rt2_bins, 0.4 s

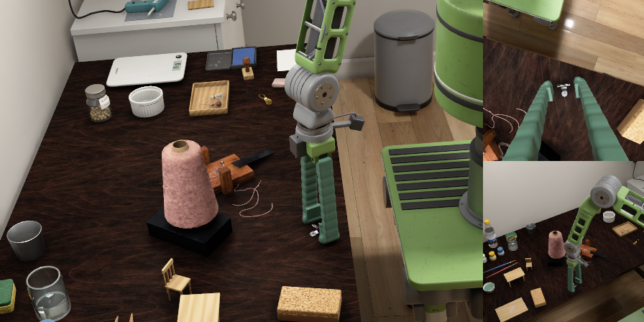R 375 -458 782, 0 0 -100, 91 42 0, 52. Camera 1666 -480 1824, -83 -8 -56, -2 99 -10

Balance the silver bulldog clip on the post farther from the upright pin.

0 128 128 128 128 128 128 206
